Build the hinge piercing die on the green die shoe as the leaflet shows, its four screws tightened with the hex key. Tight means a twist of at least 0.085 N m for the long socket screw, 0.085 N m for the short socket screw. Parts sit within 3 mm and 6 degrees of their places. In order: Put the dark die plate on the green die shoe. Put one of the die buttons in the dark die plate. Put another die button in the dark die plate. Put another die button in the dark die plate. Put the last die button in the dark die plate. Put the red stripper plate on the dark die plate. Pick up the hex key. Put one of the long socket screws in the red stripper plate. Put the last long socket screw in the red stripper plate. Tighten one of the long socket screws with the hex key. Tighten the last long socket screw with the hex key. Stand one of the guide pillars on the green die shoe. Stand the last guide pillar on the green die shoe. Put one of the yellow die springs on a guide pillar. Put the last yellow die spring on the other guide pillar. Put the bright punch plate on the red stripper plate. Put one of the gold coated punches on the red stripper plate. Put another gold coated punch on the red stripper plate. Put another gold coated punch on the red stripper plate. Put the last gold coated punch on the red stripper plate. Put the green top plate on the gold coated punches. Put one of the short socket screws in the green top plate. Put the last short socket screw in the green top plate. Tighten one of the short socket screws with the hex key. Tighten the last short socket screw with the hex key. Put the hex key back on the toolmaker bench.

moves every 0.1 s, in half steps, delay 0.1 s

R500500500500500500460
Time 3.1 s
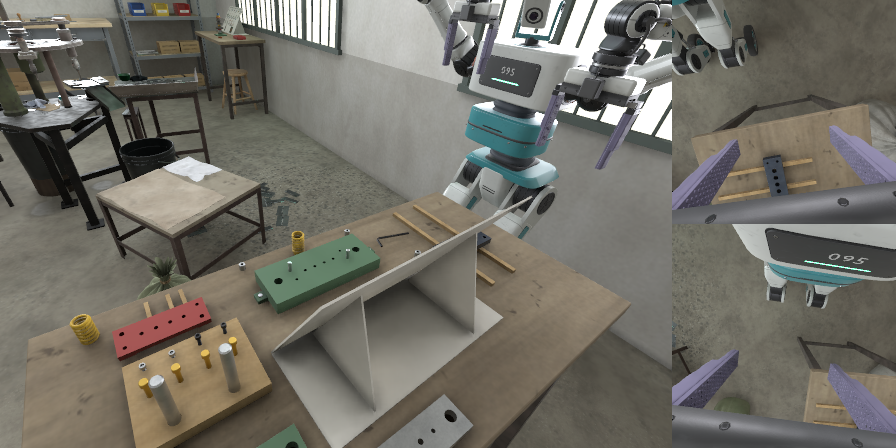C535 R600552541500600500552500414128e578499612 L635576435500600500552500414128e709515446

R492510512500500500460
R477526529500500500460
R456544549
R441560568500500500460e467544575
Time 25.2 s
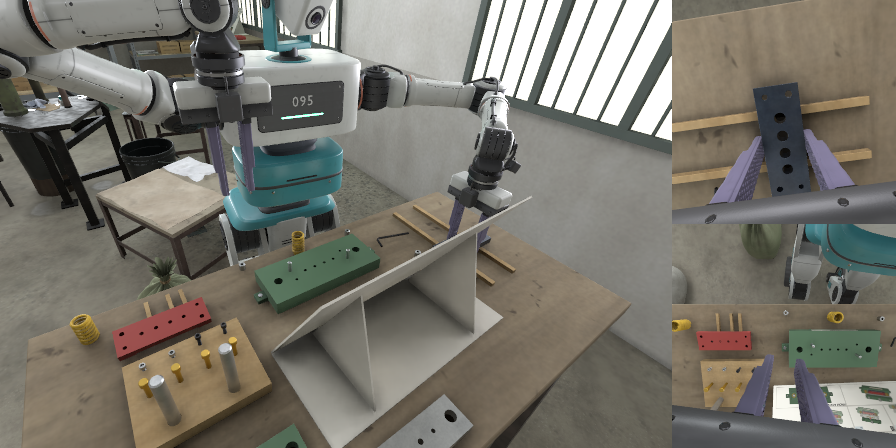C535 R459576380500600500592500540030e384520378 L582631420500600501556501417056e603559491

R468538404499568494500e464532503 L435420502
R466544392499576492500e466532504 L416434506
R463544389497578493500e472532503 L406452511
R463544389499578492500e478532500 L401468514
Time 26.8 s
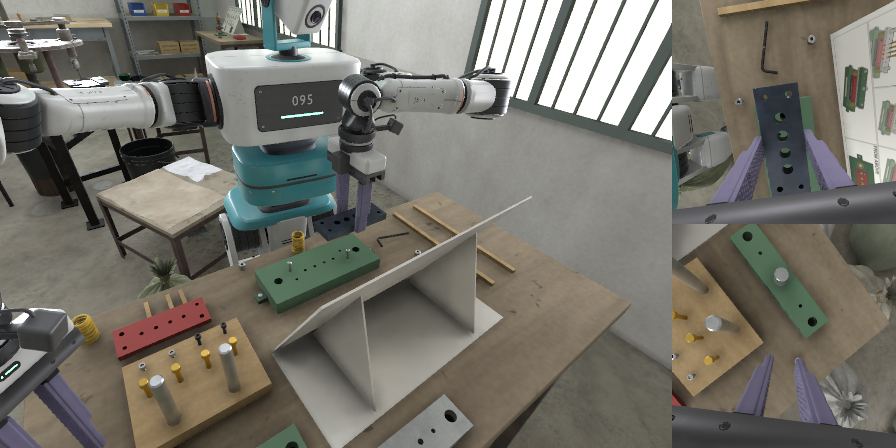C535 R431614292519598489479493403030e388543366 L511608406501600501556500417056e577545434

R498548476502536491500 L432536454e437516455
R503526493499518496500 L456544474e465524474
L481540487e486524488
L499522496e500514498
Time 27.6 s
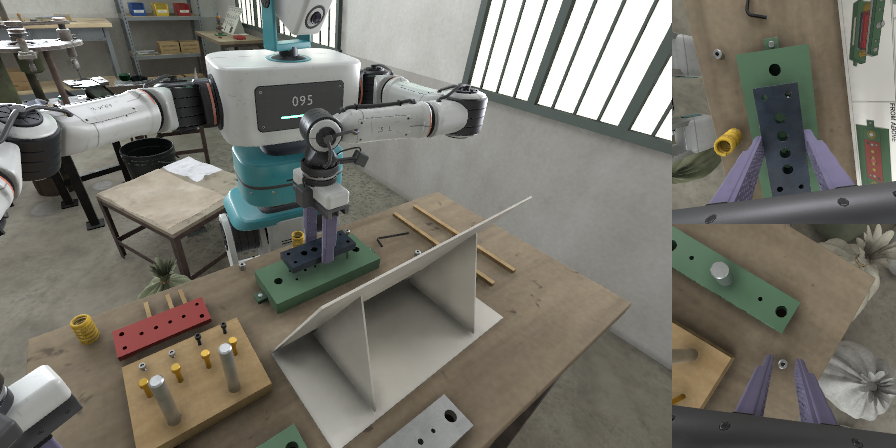C535 R429628283521597486445500417030e393549364 L494619394500600500556500417056e563551423

hold
L502498502
L504502501
L502510502
L500516500
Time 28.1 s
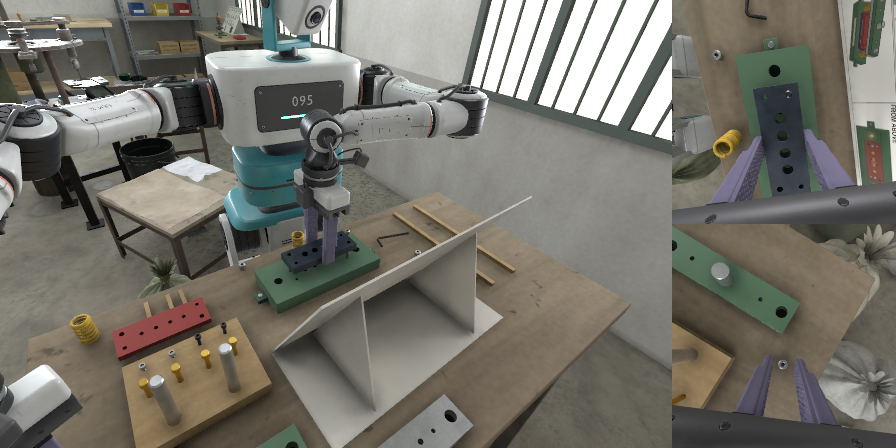C535 R429628283521597486445500416030e393549364 L495620394501600500556500417056e563551423

L500510500
hold
hold
hold
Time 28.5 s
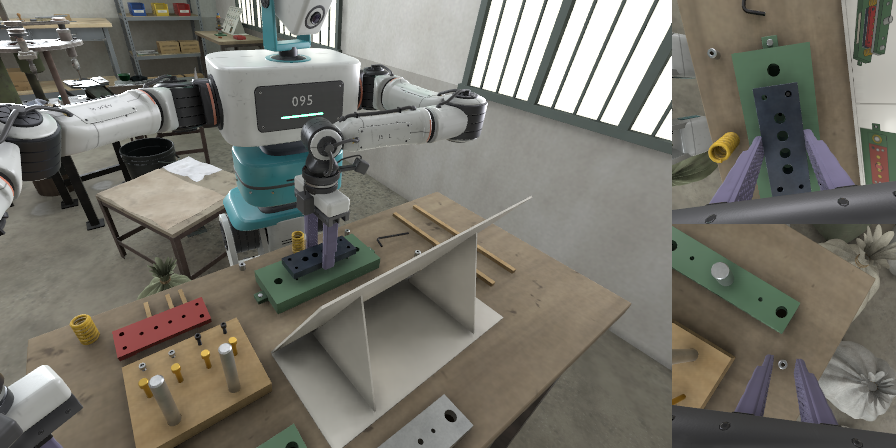C535 R429628283521597486445500416030e393549364 L495623394500600500556500417056e564553423

R502518500500500498500 L500502500
R504532499 L500510500
R502524500 L500514500
L500510500
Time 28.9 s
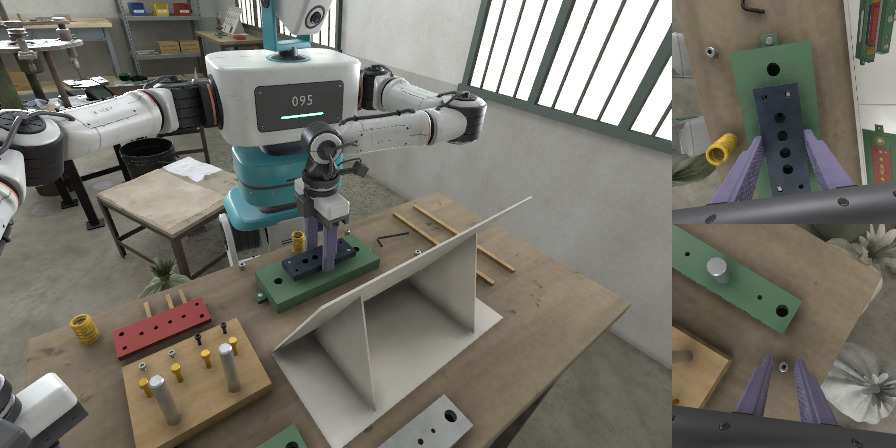C535 R429632283522597486445500416030e393551363 L495626394500600500556500417056e563554423

R500500500 L500504500
hold
hold
hold
R500498500500500500470 L500500500500500500520
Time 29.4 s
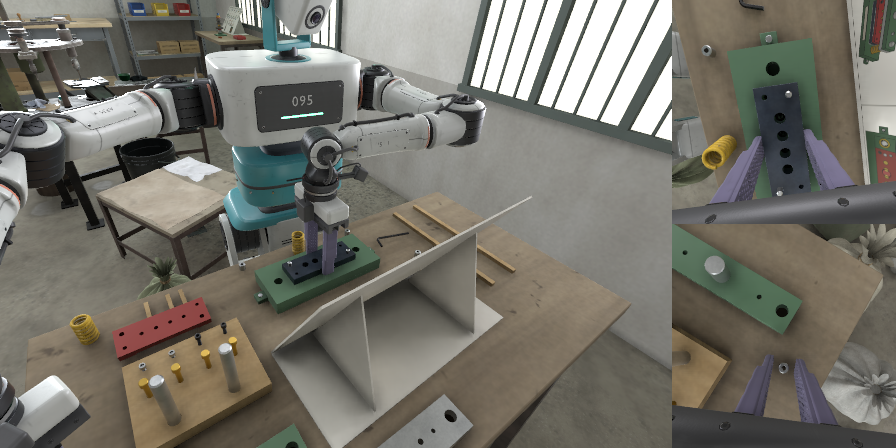C535 R430632283522596486445500416030e393552363 L495627394501600500556500417056e563555423

hold
hold
hold
hold
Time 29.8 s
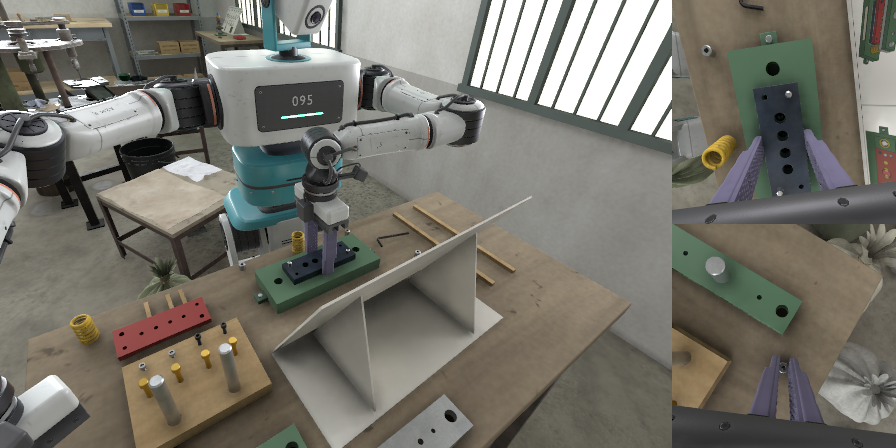C535 R430632283522596486445500416012e394552363 L495627394501600501556500417056e563555423

hold
hold
hold
R500496502 L500496500
R501474506500498500500 L502476502
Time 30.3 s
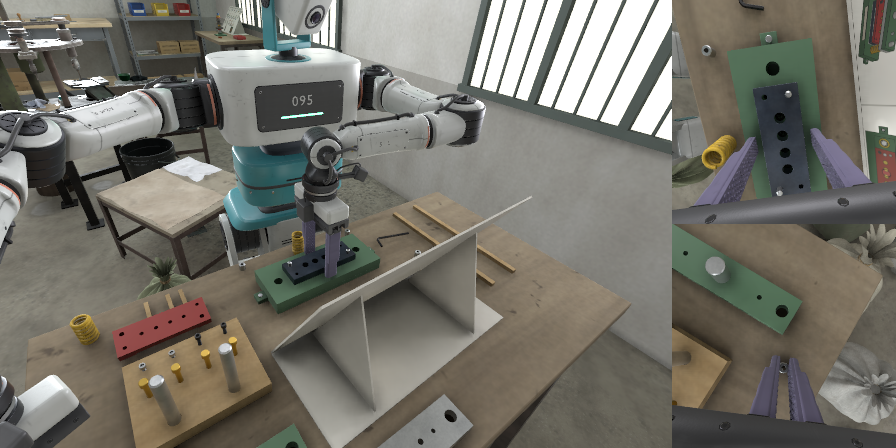C535 R430632283522596486445500416012e393552363 L495627394501600500556500417076e563555423

R503448514500492502500 L505456503
R513432546500486502500 L524454508
R523430581502480502500 L547462514500498500500e546474530
R526442607502476502500 L578480524
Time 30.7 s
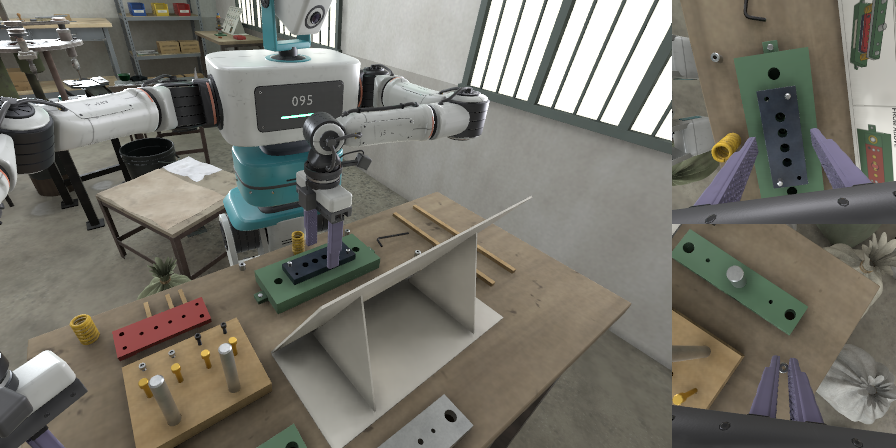C535 R430625286522597486449499414012e388546366 L496621394500600500556500417076e566552425

R527462623502476502500 L601500530500498500500
R526478629502476500500 L612514532500498500500
R526484631504476499500 L612518534500496500500
R532486630504476501500 L610520534
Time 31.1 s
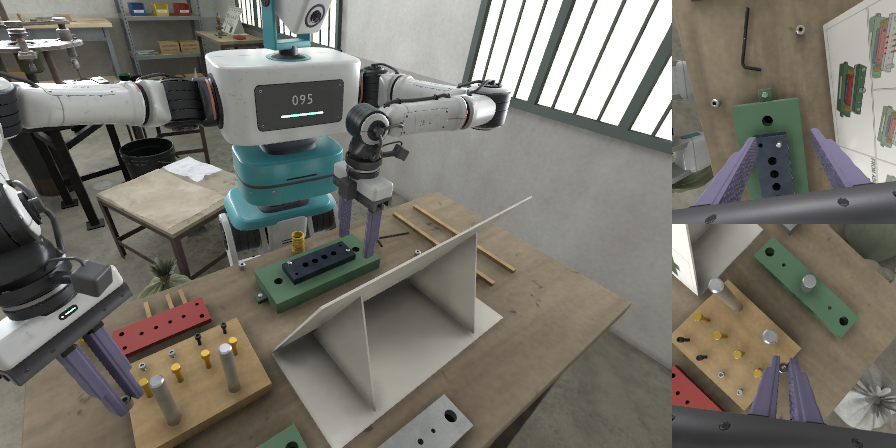C535 R436613313523597490466498406012e372541376 L517619401500600499557500418076e582551439

R540486627504474501500 L612520532502498498500e560510593
R551488623502474500500 L607520531502498498500e550502592
R561488619504476499500 L597516529
R575486610504476499500 L575512523500498500500
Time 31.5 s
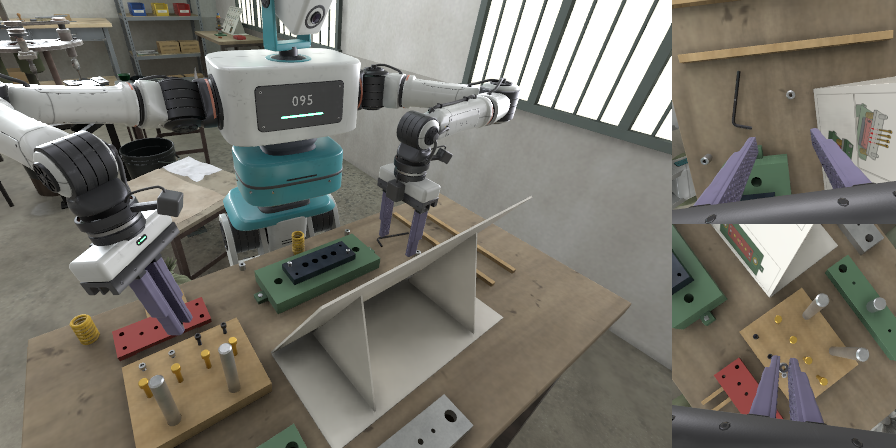C535 R445610340524597495484499401012e364543382 L541623408500600500559500419076e596554460

R586486602502474500500 L552510517
R593490597502474498500 L526504507
R596492592504476497500
R598496592504476497500e588456459
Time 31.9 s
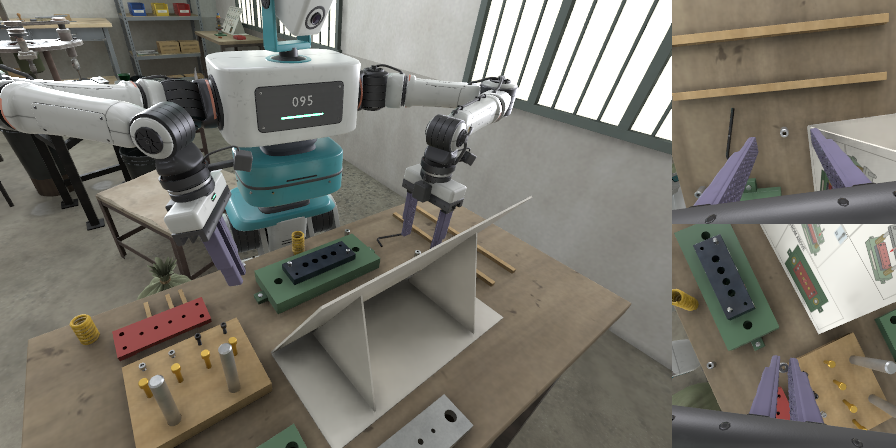C535 R462607363524597500503499400012e372537377 L553625412499600500559500420076e600555471

R598506590501476496500e597456464
R587526586501478496500e595476466
R571544576501480496500e588496469 L500502500
R544552551501484496500e559512477
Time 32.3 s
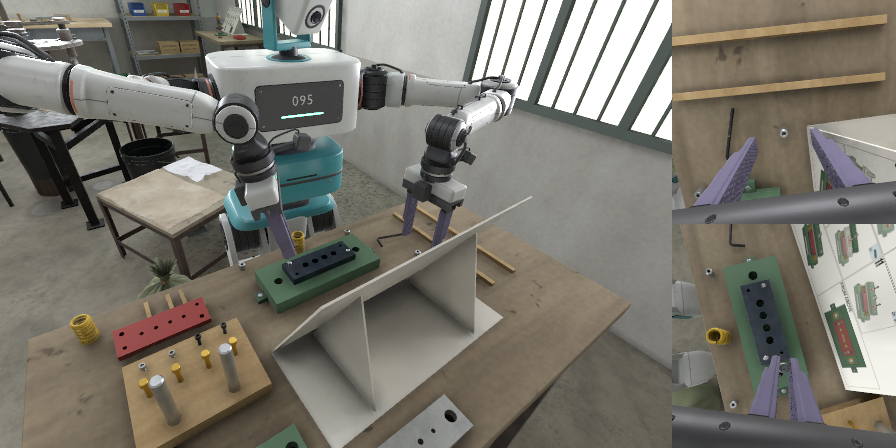C535 R482609383524597505520500402012e393529369 L553625412500600500559500420076e600555471

R521550525502488498500e532520484
R507532507e510516490
Re504504497
R500500500
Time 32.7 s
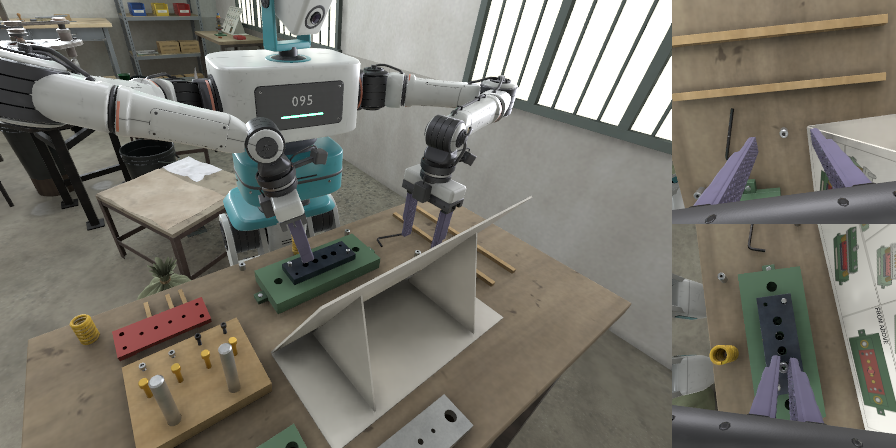C535 R488619390525597508529500404012e402532365 L553625412500600500559500420076e600555471

hold
L500500500500500500460
L500500500500500500460
L500500500500500500460
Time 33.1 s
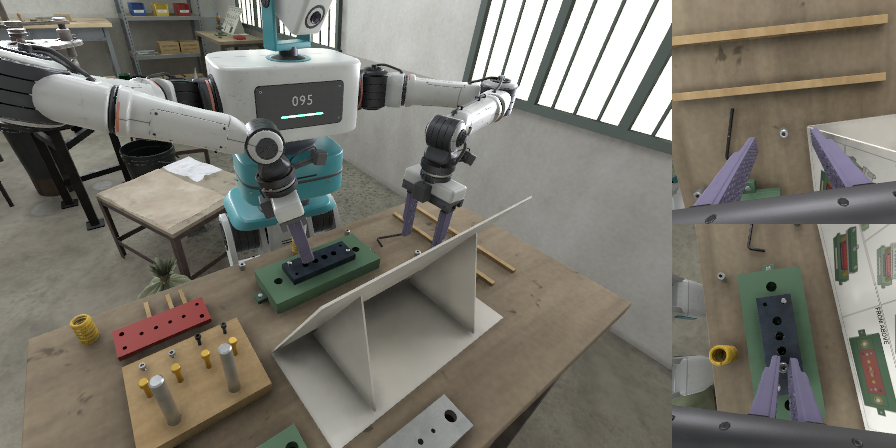C535 R488619390525597507529500404012e402532365 L553625412500600500560500420076e600555471

L500500500500500500460
L500500500500500500480
hold
L500502500
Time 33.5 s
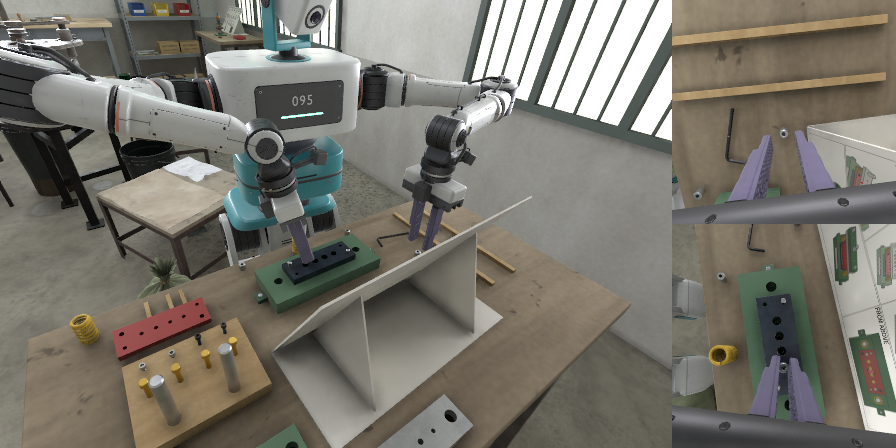C535 R488619390525597507529500404012e402532365 L553625412500600500560500420033e600555471

R500504498 L500516500
R500510498 L500530502
R500516498 L502534502
R500520500 L502528500
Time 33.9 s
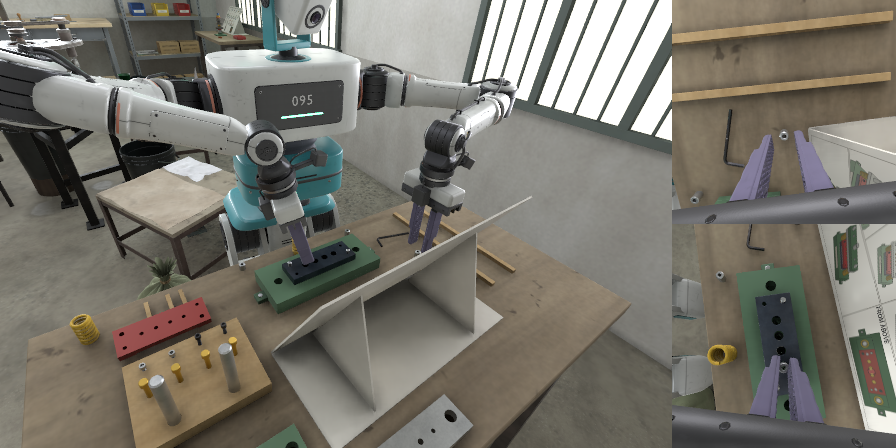C535 R488620389525597507529500404012e402532365 L553628412500600500560500420031e600556471

R500514500 L500516500
hold
hold
hold
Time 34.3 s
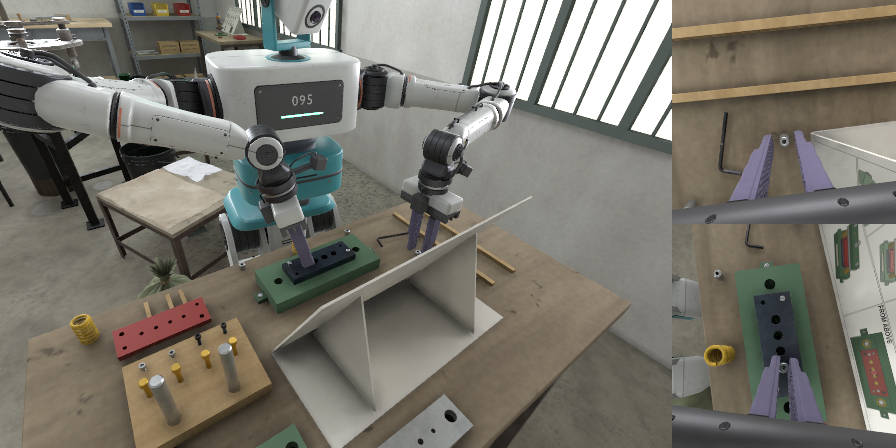C535 R488621389526596507528500404012e402533364 L553632412500600500560500420031e600558471

R498506500500468500500
R498502502500438500500
R498502502500426500500
R498502502500430500500
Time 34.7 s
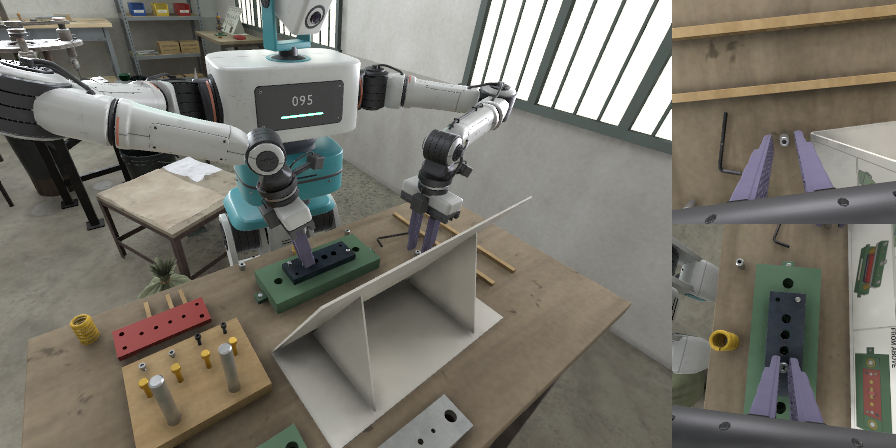C535 R488622389523596513549500413012e402535364 L553632412500600500560500420031e600558471

R498502502500458500500
R500506500500486500500
Re504494501
R500502500
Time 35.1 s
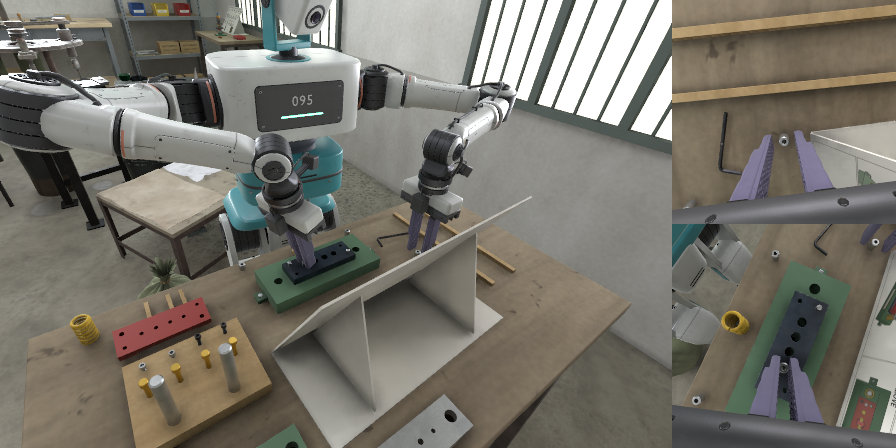C535 R488622390518596520575500434012e404539362 L553632412500600500560500420031e600558471

hold
hold
R500500500500500500510 L500500500500500500469
hold
hold
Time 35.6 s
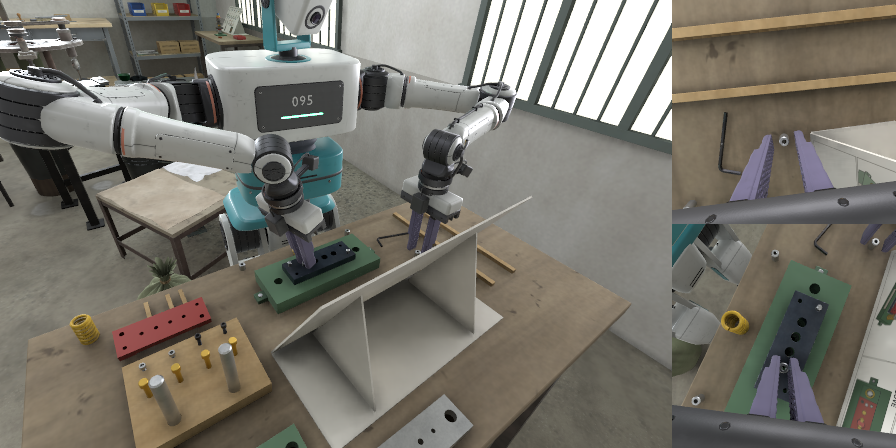C535 R488623390518596520575500434012e405538363 L553632412500600500560500420031e600558471

hold
hold
hold
R498496500500498500500 L500496500
R492480501498486500500 L498474498
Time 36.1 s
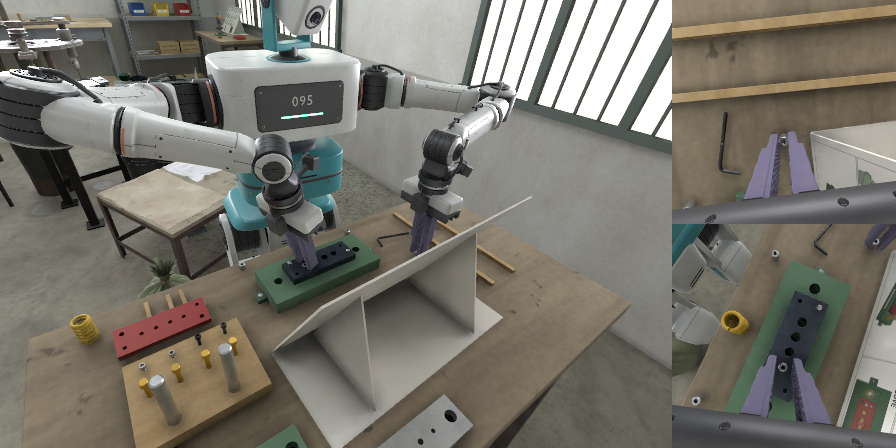C535 R488623390518596520575500434022e405538363 L553632412500600500560500420013e600558471

R482462503494470501500 L487450496
R449466511493446503500 L457434490
R416482518493422503500 L425432481e475464433
R396500519494406503500 L398450474e461464410
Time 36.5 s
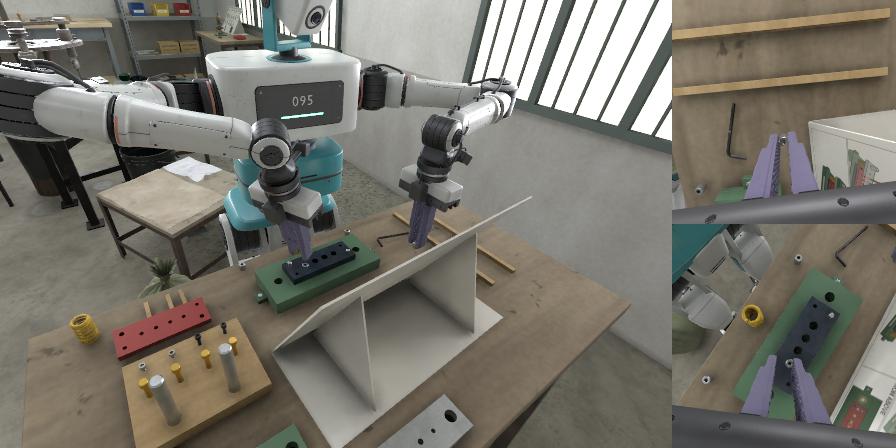C535 R482617391512597520588499453022e402536364 L549623411499600499560500420013e599555468

R388516523499400504500 L383472471
R394532522503402506500e457524508 L376486470
R408540519505408505500e472524505 L376494468
R435542514507428505500e487524498 L383500471
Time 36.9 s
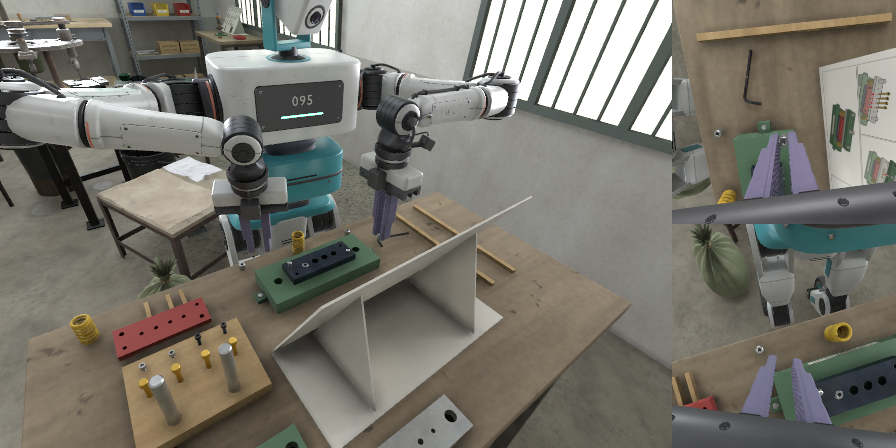C535 R459620395495598521597500523022e390540366 L525615405500600500560500420013e588549446

R467538506507450503500e507520495 L398504474
R488524502504474501500 L432516482
R498508500 L466528490
L489520496
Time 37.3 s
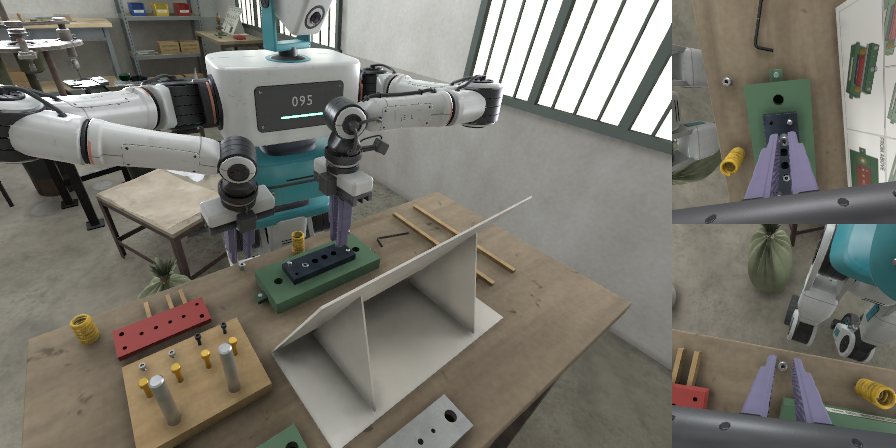C535 R450627397485597521581500559022e389544366 L505616400501600500559500420013e572548430

hold
L500502500
hold
L500500500
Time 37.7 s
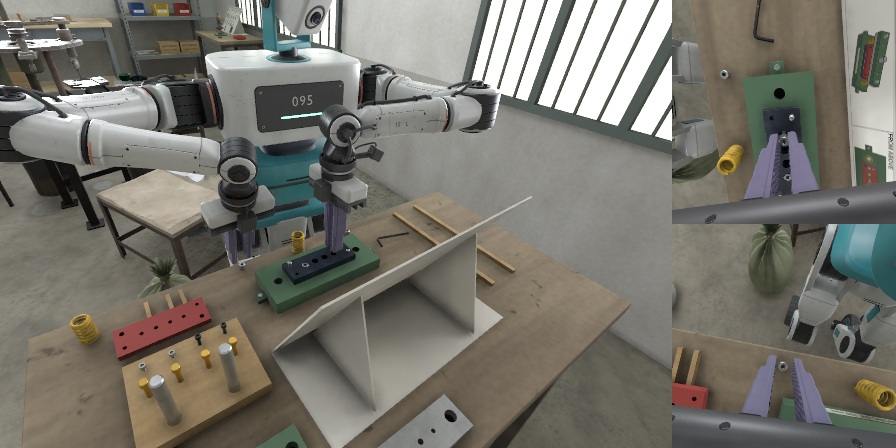C535 R450627397485597521580499560022e389544366 L502619399500600500560500420013e571550429

hold
R500500500500500500508
hold
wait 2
R500506500 L500502500
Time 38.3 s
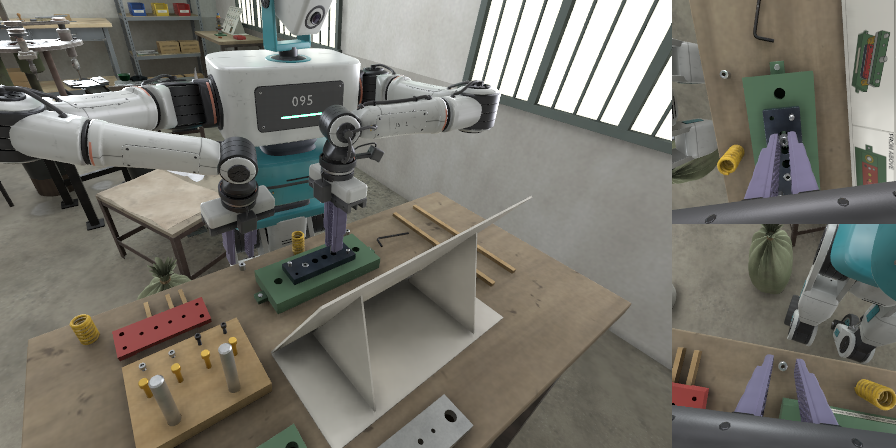C535 R450627397485597521580500560030e389544366 L502619399500600500560500420013e571550429

R500516500 L500508500
R500522498 L500512502
R502522498 L500516502
R502516500 L500516500
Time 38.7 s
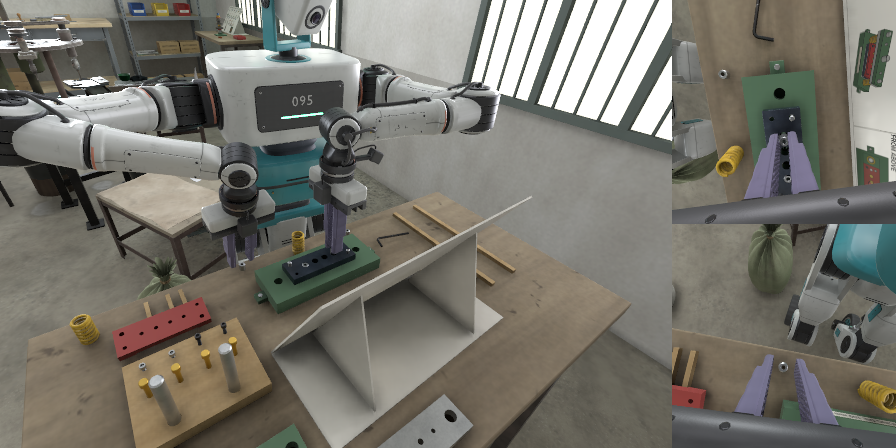C535 R450629397485597521580500560030e390546365 L502620399500600500560500420013e571551429

R500508502 L500516500
L500510500
L500504500
hold
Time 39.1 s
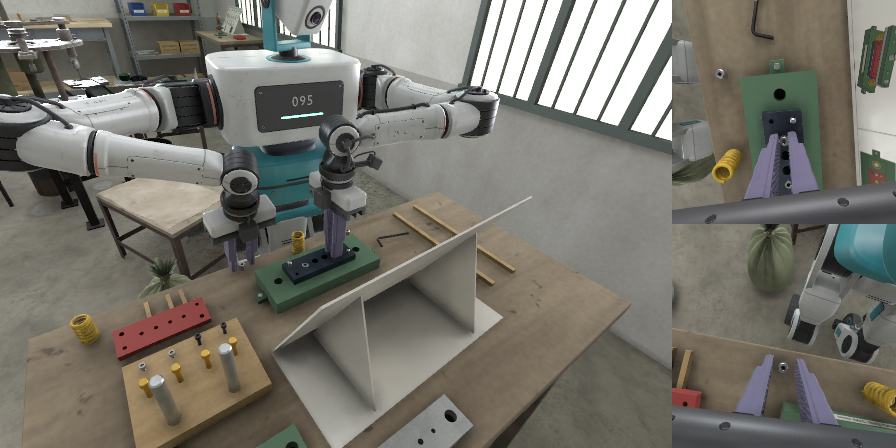C535 R450632397485597521580500560030e390547365 L502624399500600500559500420013e571552428

hold
R500500500500500500469 L500500500500500500518
hold
hold
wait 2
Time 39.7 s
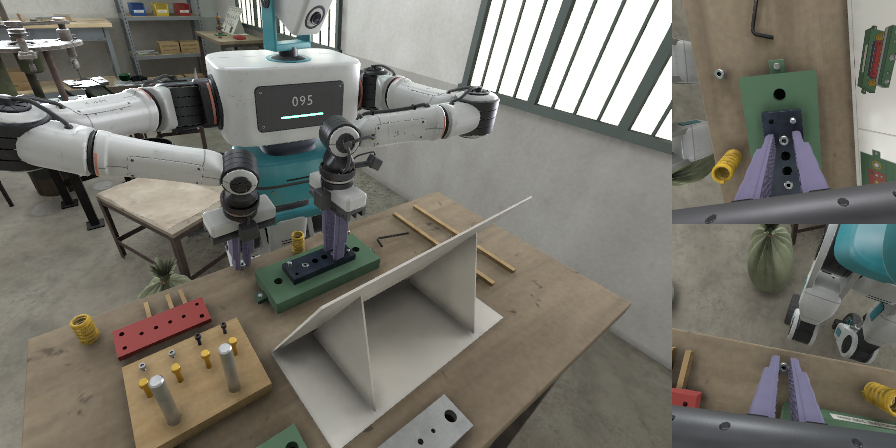C535 R450632397485597521580499560013e390547365 L502624399500600500559500420025e571552428

hold
R502484500 L502490502
R504456499 L507470503
R526436497 L525456512
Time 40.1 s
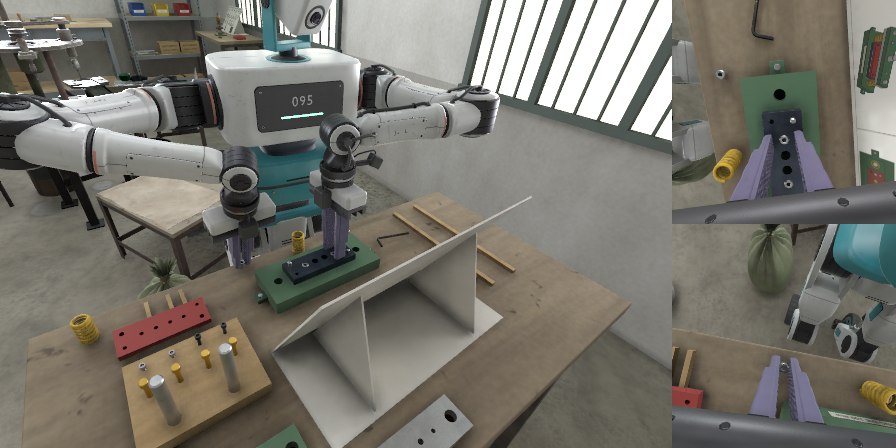C535 R451630397485597521580499560013e390546365 L502622399500600500559500420031e571552429

R562428495 L552456529
R598438490e596456482 L577464543
R620462488e621468484 L593478550
R626486489e624488489 L595488551
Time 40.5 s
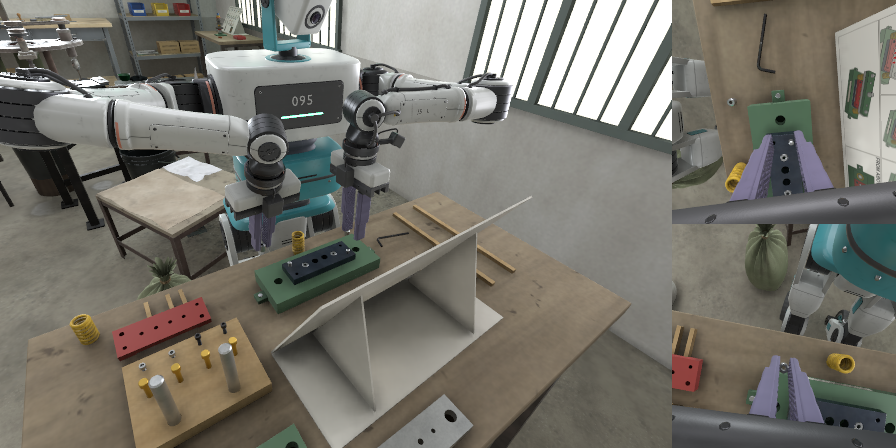C535 R466616395484597521580500560013e402538363 L515613406500600499560500420031e581548437

R622498489e620500498 L591492550
R596510490 L575492543
R558524493 L553494531
R526528495 L530498517
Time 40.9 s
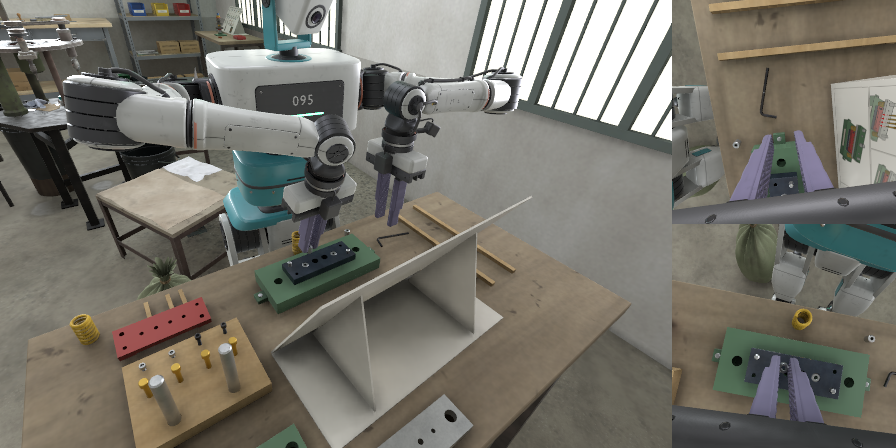C535 R488615394484596521580500560013e427537362 L532612415499600499559500420031e595548457

R507516497 L514500508
hold
hold
hold
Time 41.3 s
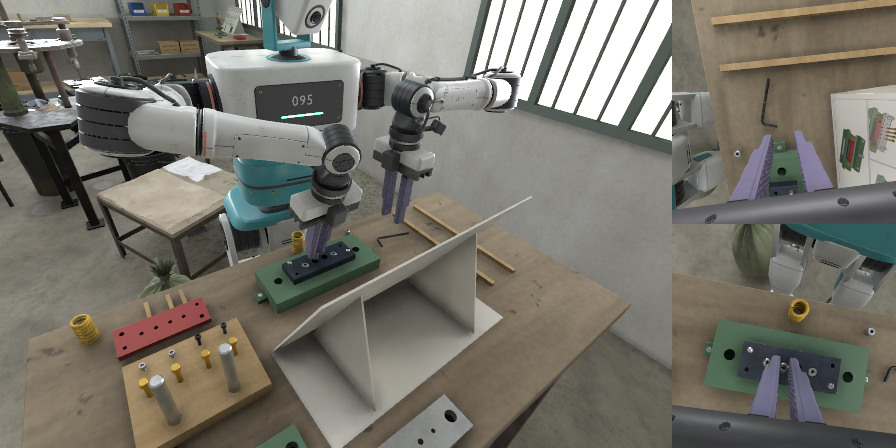C535 R491619393485597521580499560013e430540362 L536611418500600500559500420031e597549462

R500504500
R498510500
R498516500
R500520498
